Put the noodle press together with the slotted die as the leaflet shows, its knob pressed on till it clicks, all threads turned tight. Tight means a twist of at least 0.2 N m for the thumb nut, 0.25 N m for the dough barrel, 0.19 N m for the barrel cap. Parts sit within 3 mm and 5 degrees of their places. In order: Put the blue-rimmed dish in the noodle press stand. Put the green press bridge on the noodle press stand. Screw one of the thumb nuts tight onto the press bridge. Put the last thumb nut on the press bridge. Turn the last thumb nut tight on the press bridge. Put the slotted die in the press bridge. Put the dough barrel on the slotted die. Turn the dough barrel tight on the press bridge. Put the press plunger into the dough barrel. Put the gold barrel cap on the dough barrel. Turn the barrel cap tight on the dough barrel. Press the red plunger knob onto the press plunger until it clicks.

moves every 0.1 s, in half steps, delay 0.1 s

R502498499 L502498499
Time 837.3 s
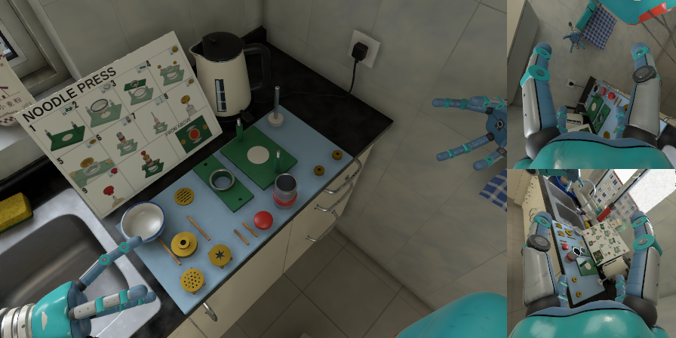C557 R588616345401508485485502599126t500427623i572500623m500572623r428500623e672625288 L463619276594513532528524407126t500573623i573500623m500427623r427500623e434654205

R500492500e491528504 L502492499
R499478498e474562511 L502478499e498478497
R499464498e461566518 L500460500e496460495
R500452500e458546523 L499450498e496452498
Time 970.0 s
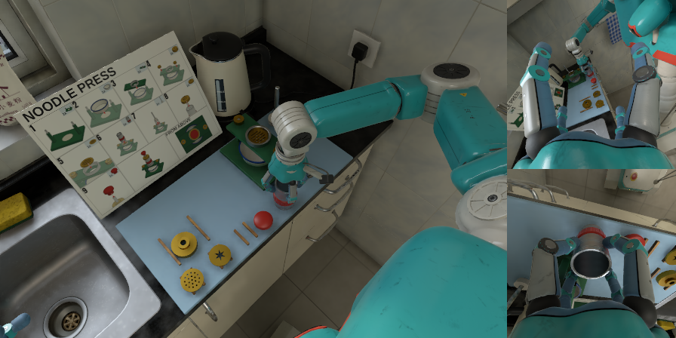C557 R519672352500600500402500482046t500470623i529500623m500529623r470500623e589614365 L438608254580513558559466427126t500573623i573500623m500427623r427500623e424642171

R497420507500474500500i469500484m500469484
R494402516500456500500r531500484
R488402528500434500500t500522490
R482416540500416500500
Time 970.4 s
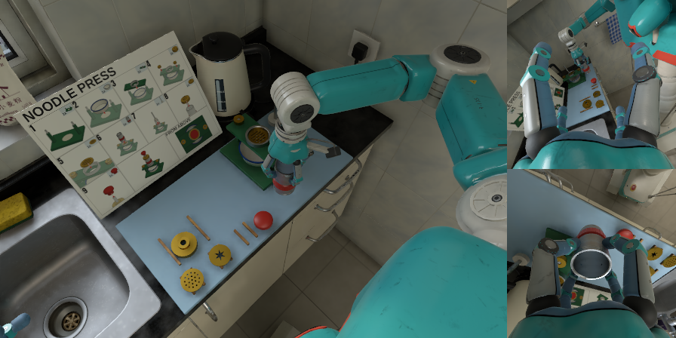C557 R517655355500600500410500457045t500471623i529500623m500529622r471500623e588606366 L438608254580513558559466427126t500573623i573500623m500427623r427500623e424642171

R478436548502406499500
R476450552502400499500
R475462555499398498500
R475468555500398500500
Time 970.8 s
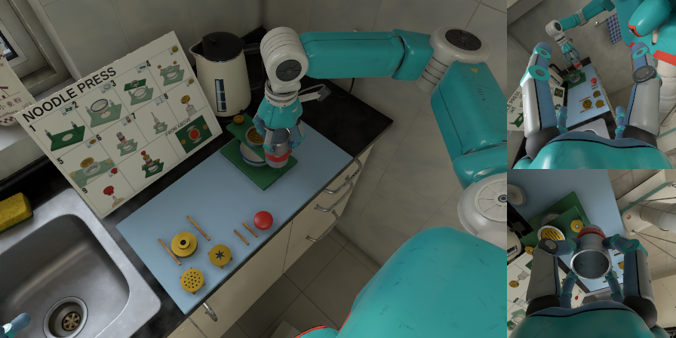C557 R512643366500600500460500408045t500471623i529500623m500529622r471500623e584599368 L438608254580513558559466427126t500573623i573500623m500427623r427500623e424642171

R476472552500398500500
R476478552500398500500
R476488552500398500500
R478504548500400500500
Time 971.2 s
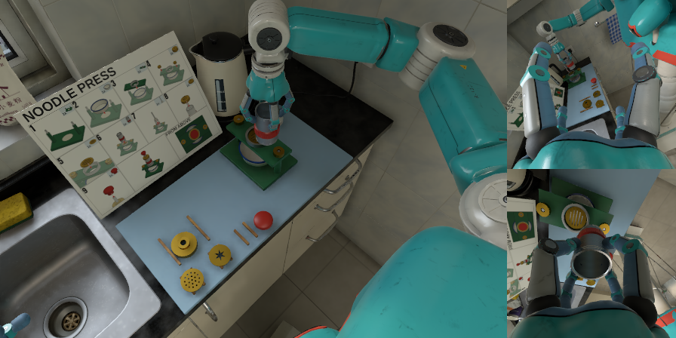C557 R507638378500600499535499406045t500471623i529500623m500529622r471500623e577597368 L438608254580513558559466427126t500573623i573500623m500427623r427500623e424642171

R480522541500408500500
R485530531501428502500
R493530515501456502500
R500520503500480500500
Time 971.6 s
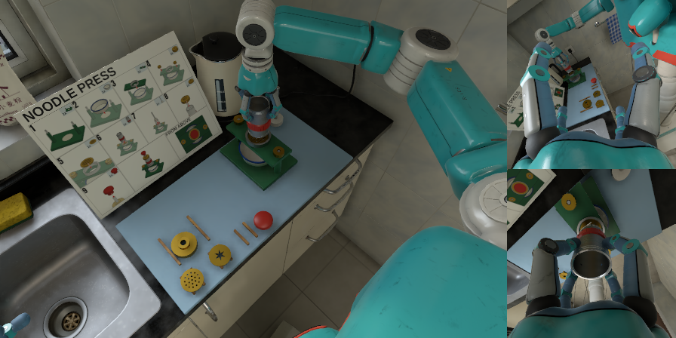C557 R503644386500600499582500443045t500471623i529500623m500529622r471500623e572599368 L438608254580513558559466427126t500573623i573500623m500427623r427500623e424642171

R502506499
R502498499501498502500
hold
R502494499
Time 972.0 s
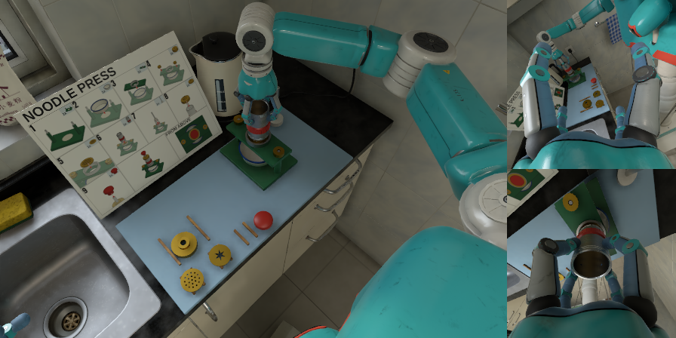C557 R503647387500600500585500448045t500471623i529500623m500529622r471500623e571600368 L438608254580513558559466427126t500573623i573500623m500427623r427500623e424642171

R500496497
R500502497
R500506497
R502506499
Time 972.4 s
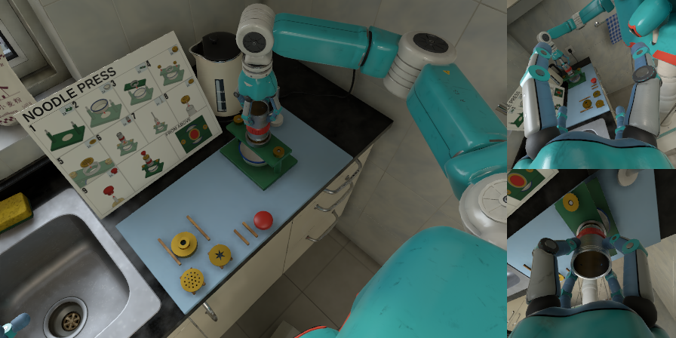C557 R503647386500600500585500448045t500471623i529500623m500529622r471500623e572600368 L438608254580513558559466427126t500573623i573500623m500427623r427500623e424642171

R502506499
R500506497
R502494499
hold
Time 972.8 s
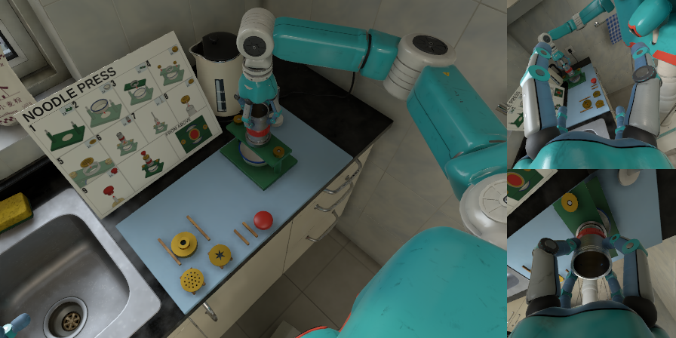C557 R503649386500600500585500447045t500471622i529500623m500529622r471500622e572601368 L438608254580513558559466427126t500573623i573500623m500427623r427500623e424642171

hold
hold
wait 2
R500496500500540500500
R500496500500582500500t500523489i467500482m500467483r533500483
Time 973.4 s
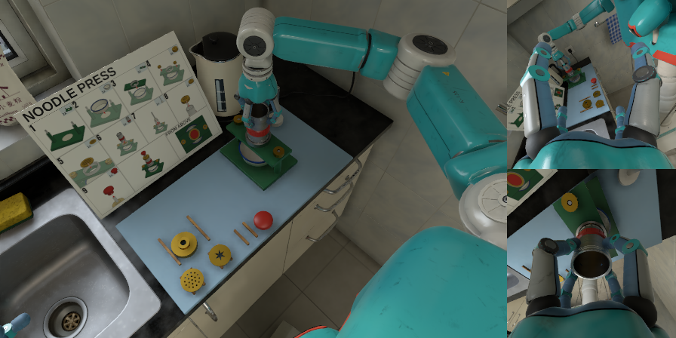C557 R503649386500600500585500447045t500471622i529500623m500529622r471500622e572601368 L438608254580513558559466427126t500573623i573500623m500427623r427500623e424642171

R500496500503606500500
R500496500503616500500
R500496500501618502500
R500496500501618502500
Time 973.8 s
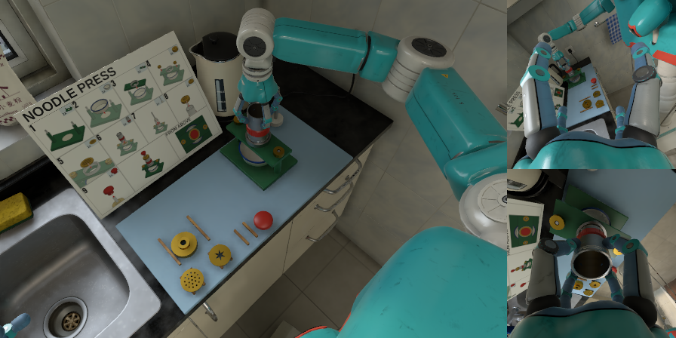C557 R503649386500600500529500404045t500471622i529500623m500529622r471500622e572603368 L438608254580513558559466427126t500573623i573500623m500427623r427500623e424642171

R500496500500618500500
R500496500500620500500e497502500
R500496500503620500500
R500496500503620500500
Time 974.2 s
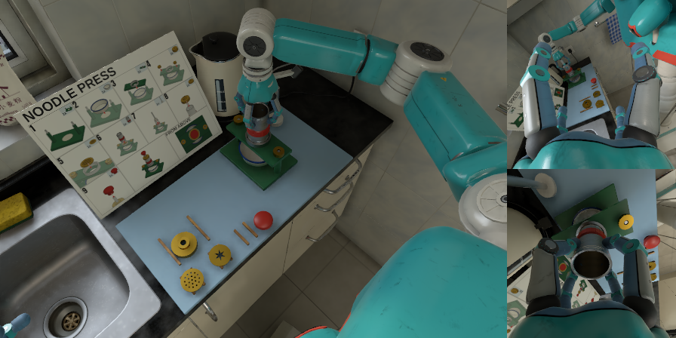C557 R503649386500600500453499412045t500471622i529500623m500529622r471500622e571604368 L438608254580513558559466427126t500573623i573500623m500427623r427500623e424642171

R500496500501620502500
R501496502500618500500
R501496502502618499500
R500496500503618500500
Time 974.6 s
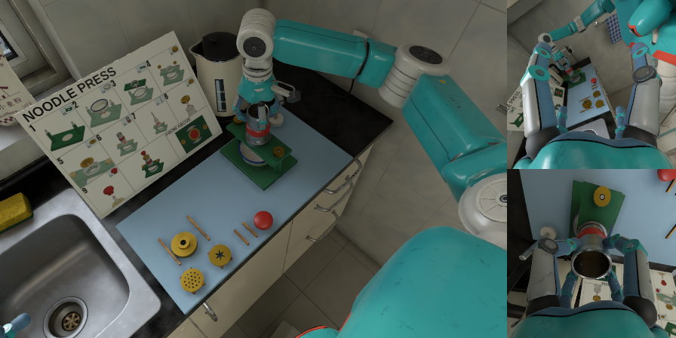C557 R503649386500600500400500493045t500471622i529500623m500529622r471500622e571606367 L438608254580513558559466427126t500573623i573500623m500427623r427500623e424642171

R500496500503620500500e499506498
R501496502503620500500
R500496500500618500500
R502496499501618502500e498498501
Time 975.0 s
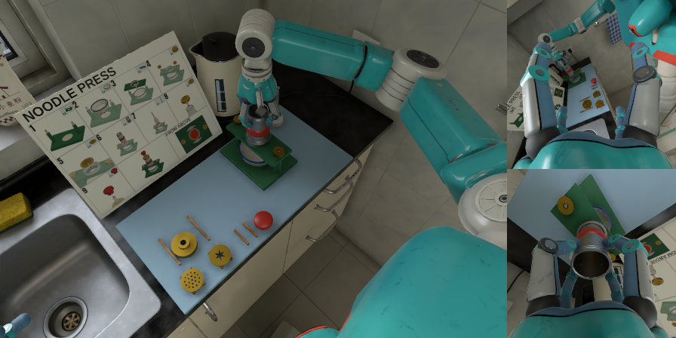C557 R503649386501600500432500573045t500471622i529500623m500529622r471500623e570608367 L438608254580513558559466427126t500573623i573500623m500427623r427500623e424642171

R502496499503618500500e502488503
R502496499502618499500
R502496499500620500500
R502496499501620502500
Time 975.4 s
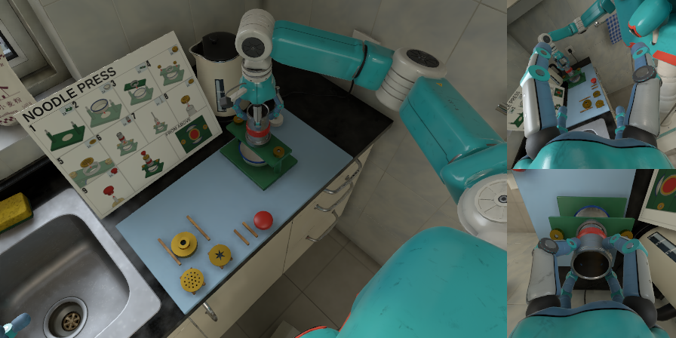C557 R503649386501600500514500599045t500471622i529500622m500529622r471500623e570608367 L438608254580513558559466427126t500573623i573500623m500427623r427500623e424642171

R502496499503618500500e501492502
R500498497502616499500t500518493i474500488m500474488r527500488
R500496497501610502500t500506498i490500497m500490497r510500497e503498500
R500496497501592502500t500499500i501500500m500501500r499500500
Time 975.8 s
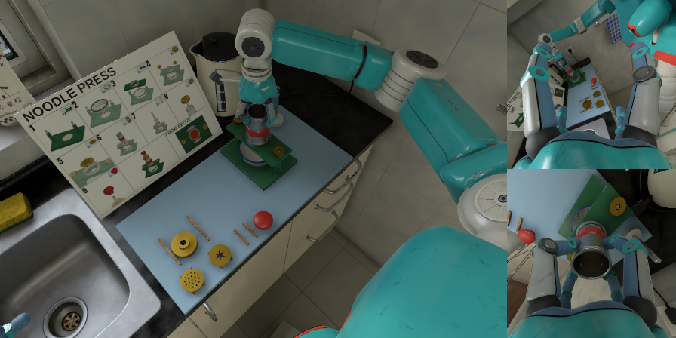C557 R503649386501600500586500551045t500471622i529500622m500529622r471500623e570608367 L438608254580513558559466427126t500573623i573500623m500427623r427500623e424642171

R499496498500534500500t500498500i502500500m500502500r498500500
R499498498500470500500t500497500i503500500m500503500r497500500
R502498499500422500500t500497500m500502500r497500500
R502498499500394500500t500498500i502500500
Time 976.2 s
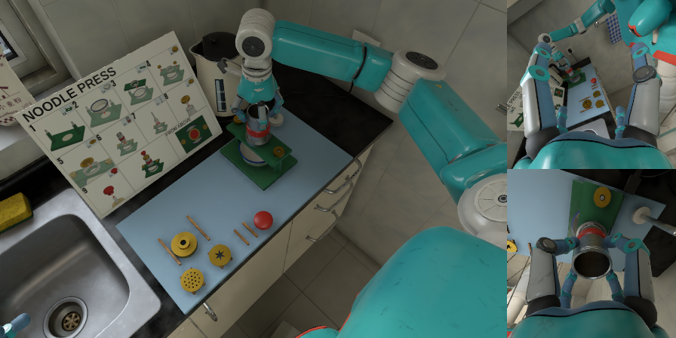C557 R503649386500600500596500527051t500468623i532500623m500533623r468500623e570609367 L438608254580513558559466427126t500573623i573500623m500427623r427500623e424642171

R502496499499382498500i502500500m500501500
R502496499499380498500t500499500i502500500r499500500
R503498500500382500500m500502500r499500500
R502498499498382501500t500499500
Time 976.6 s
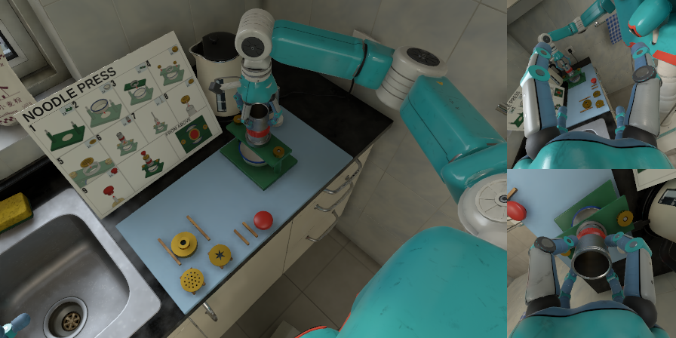C557 R503649386501600500544500590054t500466623i534500623m500534623r466500623e570607367 L438608254580513558559466427126t500573623i573500623m500427623r427500623e424642171

R502496499497382500500i501500500r499500500
R502496499499382498500t500499500e504484502
R500498500500382500500
R500496500498380501500
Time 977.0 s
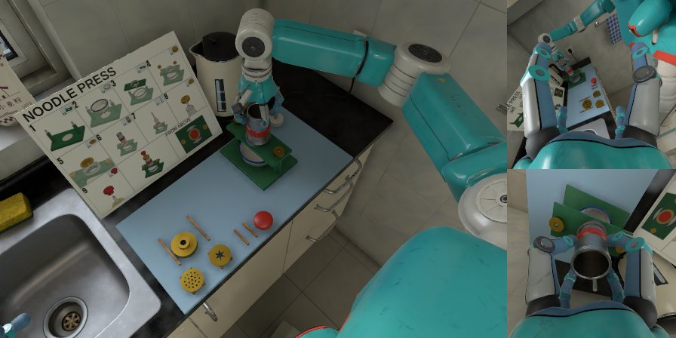C557 R503649386501600500458500591056t500465623i535500623m500535623r465500623e571605367 L438608254580513558559466427126t500573623i573500623m500427623r427500623e424642171

R502496499499382498500
R502498499500382500500
R502498499500382500500
R502498499499382498500
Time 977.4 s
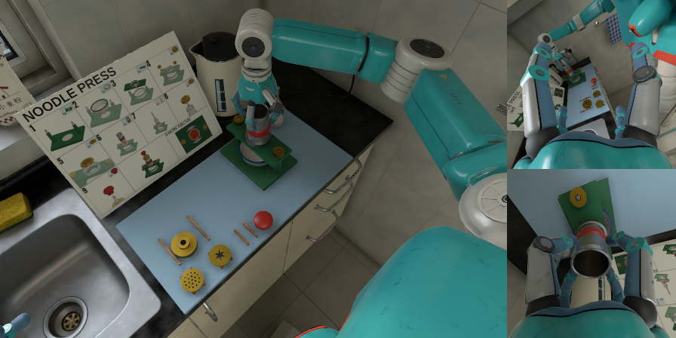C557 R503649386500600500406500535057t500465623i535500623m500535623r465500623e571603368 L438608254580513558559466427126t500573623i573500623m500427623r427500623e424642171

R502496499499382498500
R502496499499382498500
R502496499498382501500
R502498499498382501500
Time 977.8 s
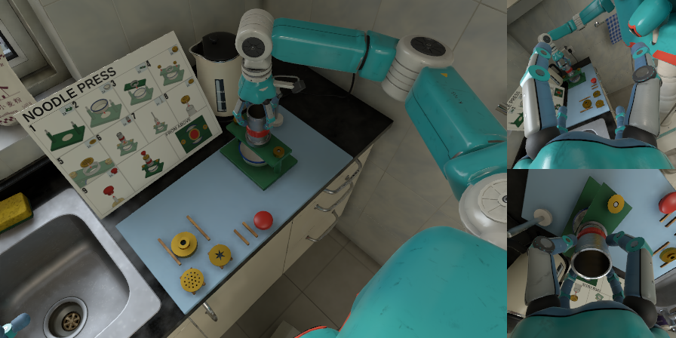C557 R503649386501600500414500449057t500465623i535500623m500535623r465500623e571602368 L438608254580513558559466427126t500573623i573500623m500427623r427500623e424642171

R502498499499380498500
R500496500499384498500t500503500i496500500m500496500r504500500
R502496499500408500500t500504500i495500500m500495500r505500500
R502498499500434500500e506488501
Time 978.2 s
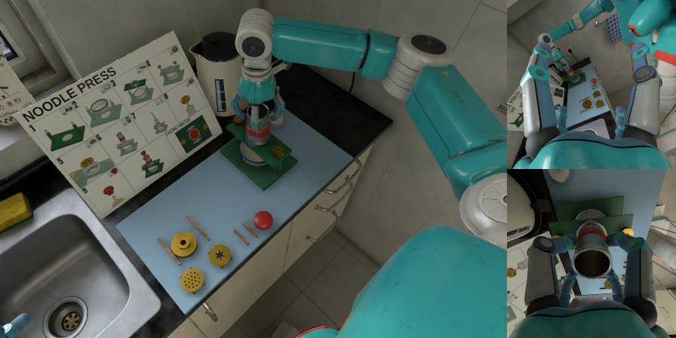C557 R503649386501600500486500401057t500465623i535500623m500535623r465500623e571601368 L438608254580513558559466427126t500573623i573500623m500427623r427500623e424642171

R502498499500464500500t500504500i495500500m500495500r505500500
Rt500504500i500500501m500501500r500500501
Rt500503499i494500498m500494498r506500498
Rt500512496i480500493m500480493r520500493
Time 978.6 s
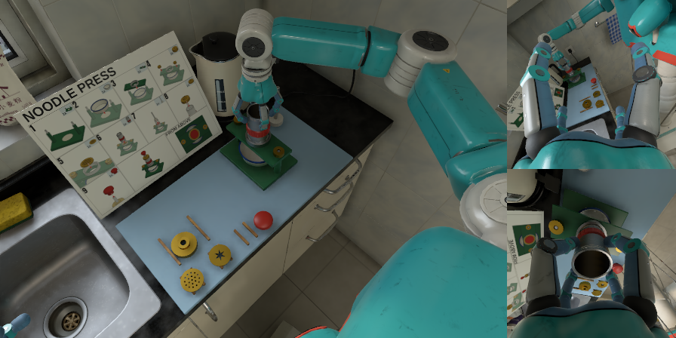C557 R503649386500600500527500404049t500469623i532500624m500532623r469500624e571599368 L438608254580513558559466427126t500573623i573500623m500427623r427500623e424642171

R502498499500504500500t500521491i467500484m500467485r532500484
R502496499500524500500t500523489i465500481m500465481r534500481
R502496499501550502500m500466482
R502496499501580502500i466500482r533500482
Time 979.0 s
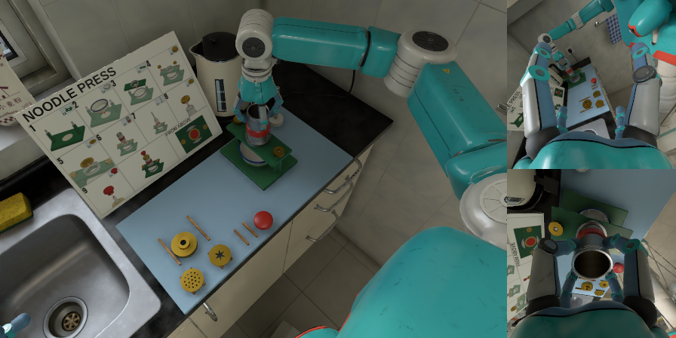C557 R503649386500600500524500403045t500471622i530500623m500530623r471500623e571600368 L438608254580513558559466427126t500573623i573500623m500427623r427500623e424642171

R502496499501606502500t500522490
R502496499500618500500
R502496499500618500500
R502496499503618500500
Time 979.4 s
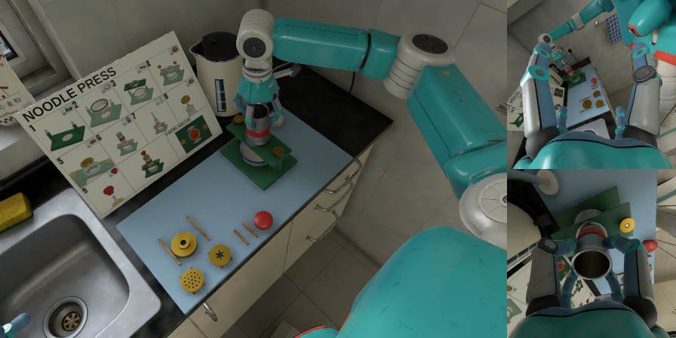C557 R503649386500600500449500414045t500471622i529500623m500530622r471500622e572601368 L438608254580513558559466427126t500573623i573500623m500427623r427500623e424642171

R502496499503620500500
R502496499503618500500
R500496500501618502500e500500500
R500496500501620502500
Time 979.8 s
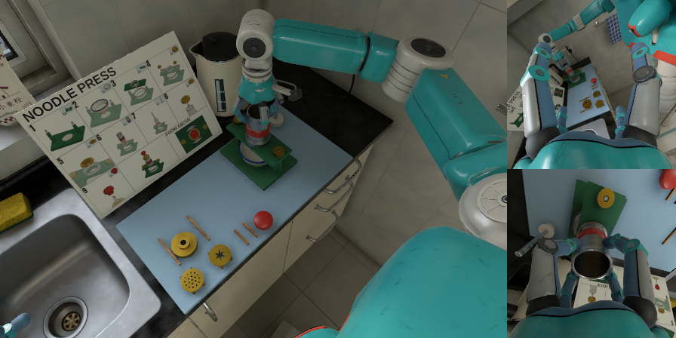C557 R503650386500600500401500485045t500471622i530500623m500530622r471500622e571603368 L438608254580513558559466427126t500573623i573500623m500427623r427500623e424642171

R502496499503620500500
R500496500502618499500
R500496500500618500500
R500496500503620500500
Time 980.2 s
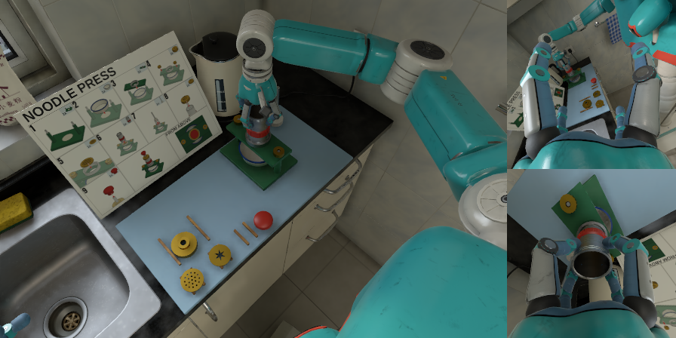C557 R503650386500600500419500559045t500471622i529500623m500530622r471500622e571604368 L438608254580513558559466427126t500573623i573500623m500427623r427500623e424642171

R500496500503618500500
R500496500503618500500e500500500
R500496500503620500500
R500496500503620500500
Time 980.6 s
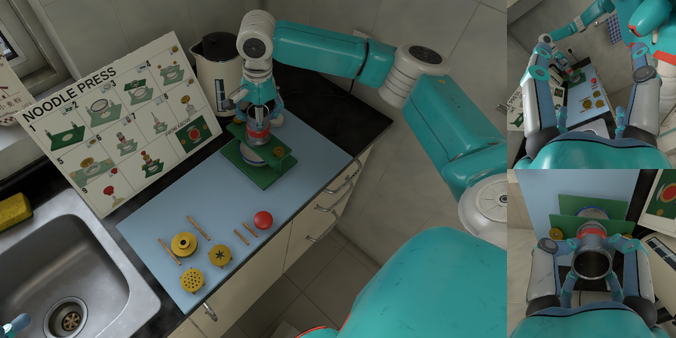C557 R503650386500600500495500600045t500471622i529500622m500530622r471500622e571606367 L438608254580513558559466427126t500573623i573500623m500427623r427500623e424642171

R500496500500618500500
R500496500500618500500
R500496500503614500500t500517493i474501488m500474488r526501488
R502496499503594500500t500506498i490500497m500490497r510500497
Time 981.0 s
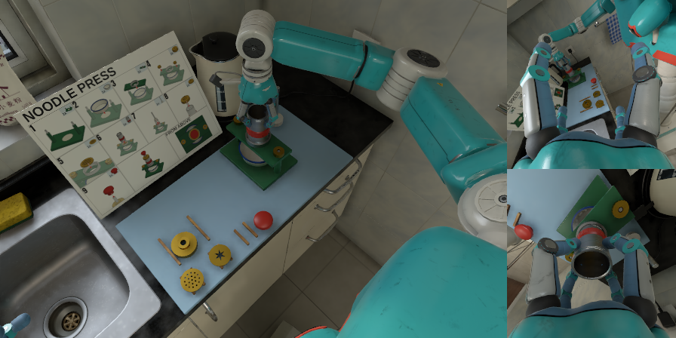C557 R503650386500600500582500558045t500471622i529500622m500530622r471500622e570608367 L438608254580513558559466427126t500573623i573500623m500427623r427500623e424642171

R502496499500564500500t500499500i501500500m500501500r499500500
R502496499500512500500t500498500i502500500m500502500r498500500
R502496499500462500500t500497500i503500500m500503500r497500500
R502496499499420498500e502484503
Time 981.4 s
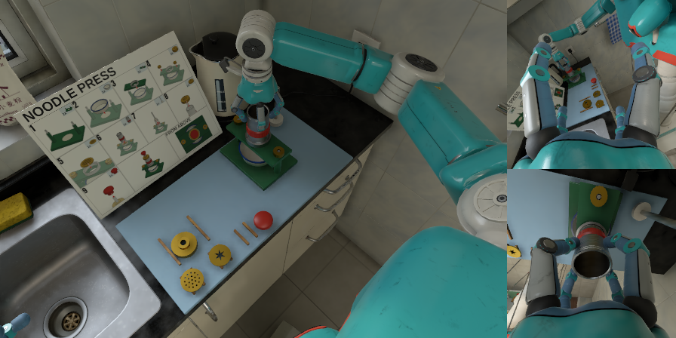C557 R503650386500600500599500516050t500469622i531500623m500532623r469500623e570610366 L438608254580513558559466427126t500573623i573500623m500427623r427500623e424642171

R502498499499394498500t500498500
R502498499499382498500i502500500m500502500r498500500
R502498499500382500500t500498500r498500500
R502496499498380501500
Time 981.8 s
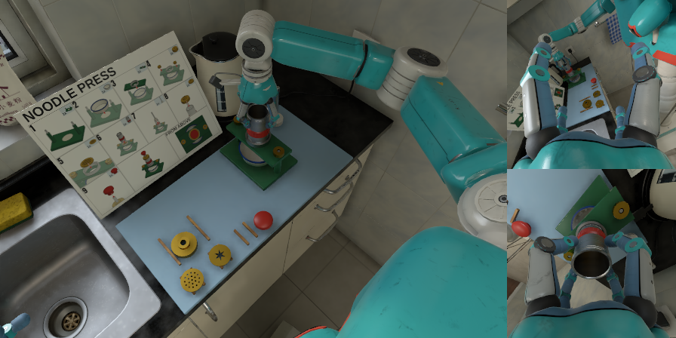C557 R503650386501600500563500577054t500467622i533500623m500534623r467500623e571607367 L438608254580513558559466427126t500573623i573500623m500427623r427500623e424642171

R502496499497380500500t500499501i501500500
R500498500499382498500t500499501r499500500
R500498500500382500500
R502498499500382500500
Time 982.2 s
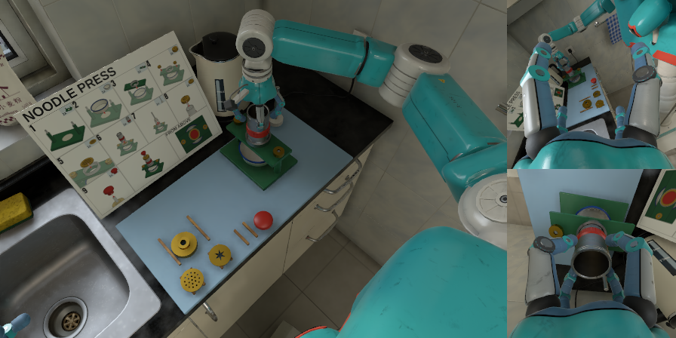C557 R503650386500600500479500598057t500465623i535500623m500535623r465500623e571605367 L438608254580513558559466427126t500573623i573500623m500427623r427500623e424642171

R503498498499382498500
R502496499499382498500
R500496500499380498500e501486502
R502498499499382498500
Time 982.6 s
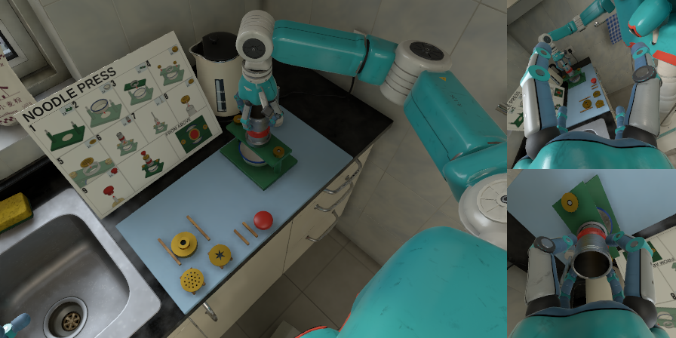C557 R503650386500600500416500555057t500464623i535500623m500535623r465500623e571604368 L438608254580513558559466427126t500573623i573500623m500427623r427500623e424642171

R502498499498382501500
R502496499498380501500
R502496499499382498500
R500496497499382498500
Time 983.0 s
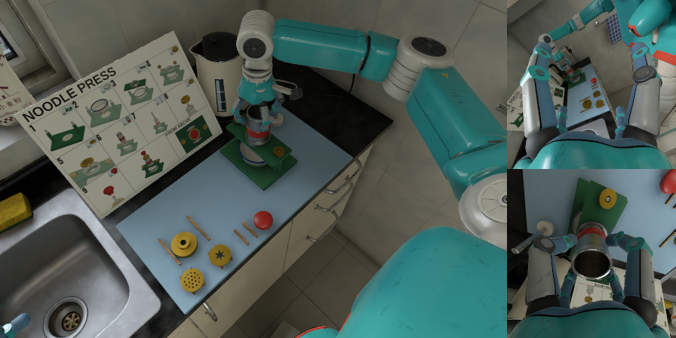C557 R503650386500600500409500459057t500464623i535500623m500535623r465500623e572602368 L438608254580513558559466427126t500573623i573500623m500427623r427500623e424642171

R500498497500380500500
R502498499500382500500
R503498500499386498500t500504500i496500500m500496500r504500500
R500496500499408498500t500505500r505500500
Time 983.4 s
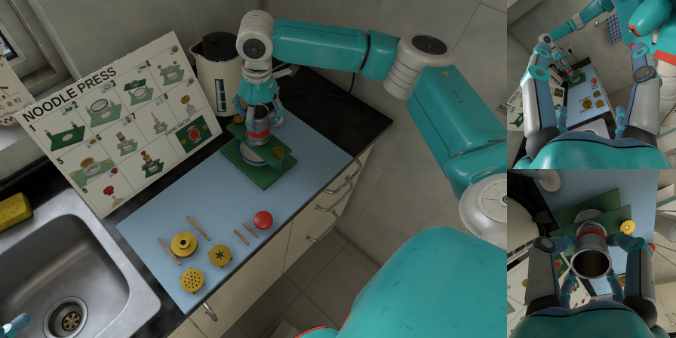C557 R503650386500600500465500406057t500464623i535500623m500535623r465500623e572601368 L438608254580513558559466427126t500573623i573500623m500427623r427500623e424642171

R502496499500434500500t500505500i496500500m500496500
R502498499498464501500t500505500i496500500m500496500r505500500
R502498499t500501500i499500500m500500501r501500500
R500498497500498500500t500510497i487500496m500486496r514500496
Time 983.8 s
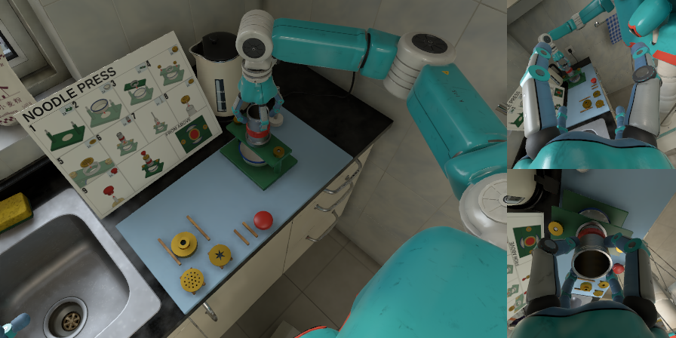C557 R503650387500600500526500404050t500469623i532500623m500532623r468500623e572601368 L438608254580513558559466427126t500573623i573500623m500427623r427500623e424642171

Rt500519492i474500489m500473488r527500488
R502498499500504500500t500526487i466500482m500465481r535500481
R502498499500524500500r534500482
R502496499501550502500t500524488e503498500
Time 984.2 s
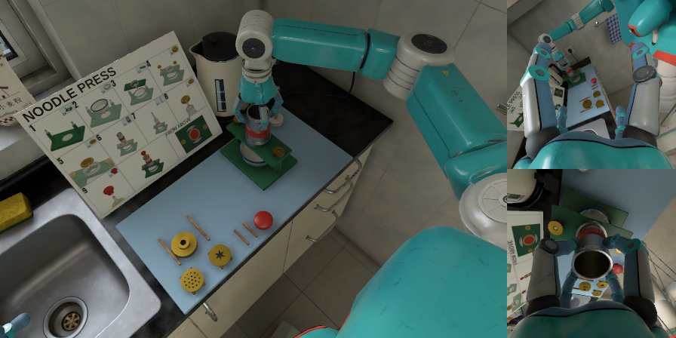C557 R503650386500600500526500404046t500471623i530500622m500530622r470500622e571601368 L438608254580513558559466427126t500573623i573500623m500427623r427500623e424642171

R502496499501582502500m500467483
R500496497501606502500t500523489
R500496497502616499500
R500496497502620499500e497500500
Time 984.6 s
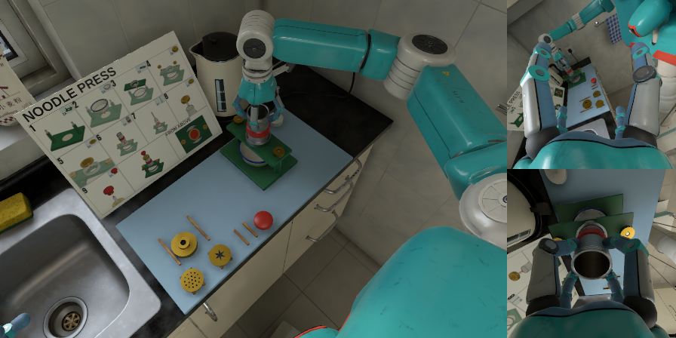C557 R503650386500600500470500405045t500471622i529500622m500530622r471500622e572601368 L438608254580513558559466427126t500573623i573500623m500427623r427500623e424642171

R500496497501618502500
R500496497501618502500
R500496497501620502500
R500496497503620500500
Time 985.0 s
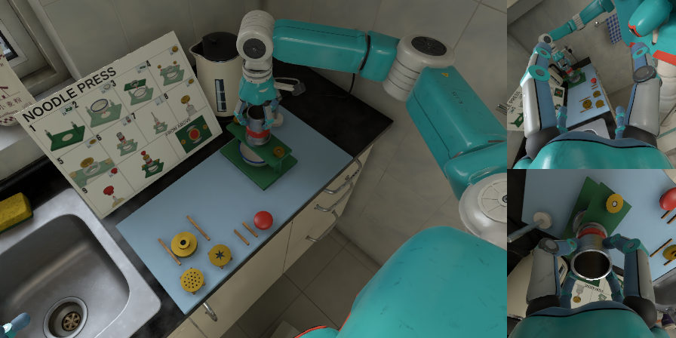C557 R503650386500600500407500463045t500471623i529500622m500530622r471500622e572602368 L438608254580513558559466427126t500573623i573500623m500427623r427500623e424642171

R500496497503618500500
R499496498501618502500
R499496498501620502500e497502500
R499496498500620500500
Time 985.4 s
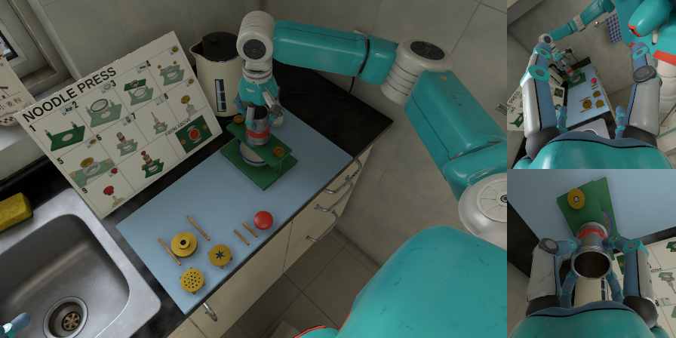C557 R503650386500600500408500539045t500471623i529500622m500530622r471500622e571604368 L438608254580513558559466427126t500573623i573500623m500427623r427500623e424642171

R499496498500618500500
R499496498503618500500
R499496498503618500500
R500496500503620500500e497504500
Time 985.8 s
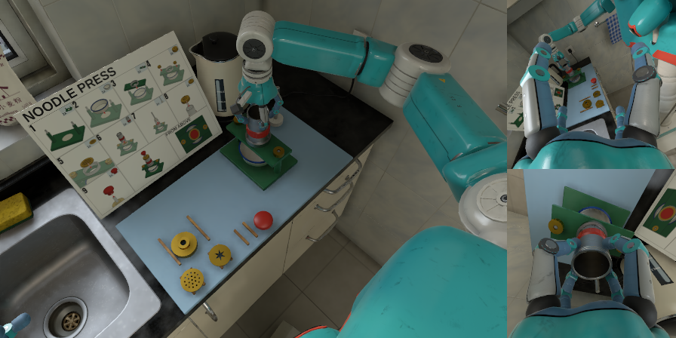C557 R503650386500600500473500596045t500471622i529500622m500530622r470500622e571606367 L438608254580513558559466427126t500573623i573500623m500427623r427500623e424642171

R500496500501620502500
R500496500501620502500
R500496500500618500500i468501484m499467482
R500496500502614499500t500518492i475500489m499474488r526500488
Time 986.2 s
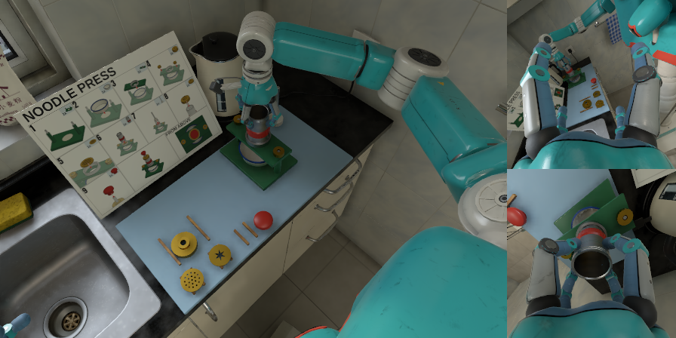C557 R503650386500600500567500574045t500471622i529500622m500530622r471500622e571608367 L438608254580513558559466427126t500573623i573500623m500427623r427500623e424642171

R500496500502594499500t500506498i491500497m500490497r510500497
R502496499500562500500t500499500i501500500m500501500r499500500
R502496499500512500500t500498500i502500500m500502500r498500500e501494502
R502496499500462500500t500497500i503500500m500503500r497500500
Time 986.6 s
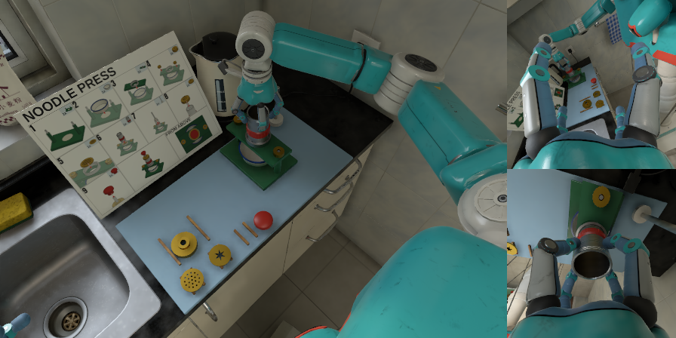C557 R503650386500600500599500515048t500470623i530500622m500531623r469500623e570610366 L438608254580513558559466427126t500573623i573500623m500427623r427500623e424642171

R502496499500420500500
R502498499500394500500t500498500
R502498499500384500500t500498500i502500500m500501500r498500500
R502498499499382498500t500498500m500501500
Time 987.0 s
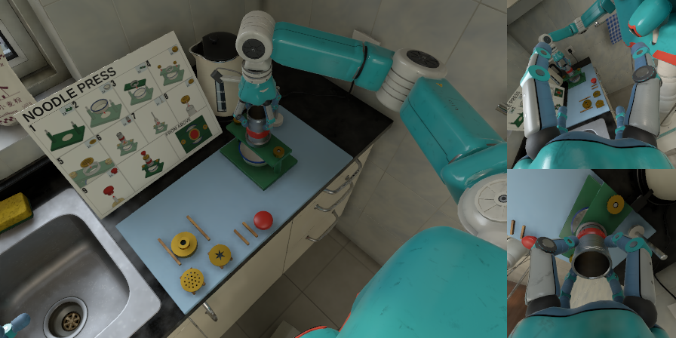C557 R503650386500600500579500562053t500467623i533500622m500534623r467500623e571608367 L438608254580513558559466427126t500573623i573500623m500427623r427500623e424642171

R502498499499380498500i502500500
R502498499499380498500i501500501
R502498499500382500500i501500501
R502496499498382501500
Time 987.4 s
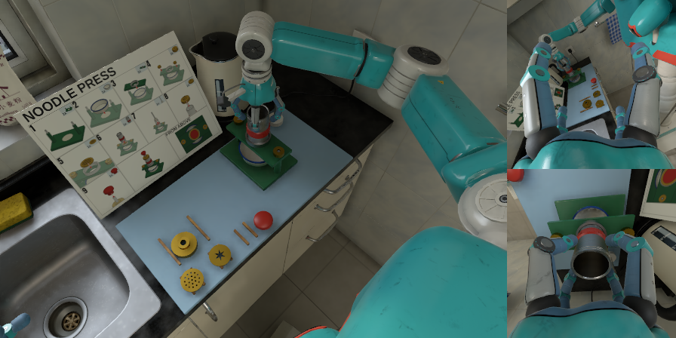C557 R503650386501600500501500600056t500465623i535500622m500534623r465500623e571606367 L438608254580513558559466427126t500573623i573500623m500427623r427500623e424642171

R502496499499382498500m500501500
R502498499499380498500e500486503
R502498499499382498500
R500496500500382500500
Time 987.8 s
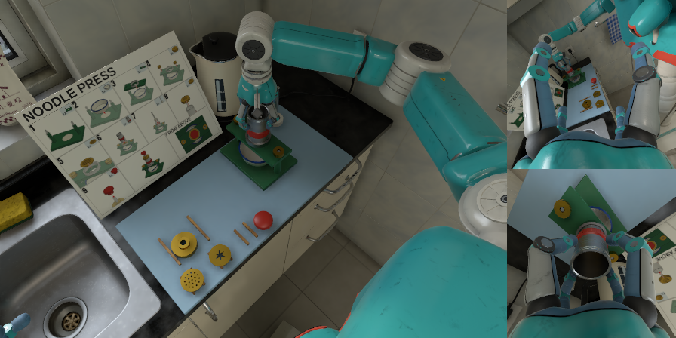C557 R503650386500600500423500564056t500465623i535500623m500535623r465500623e571604368 L438608254580513558559466427126t500573623i573500623m500427623r427500623e424642171

R502496499497382500500
R502498499499382498500
R502498499500382500500
R502496499500380500500
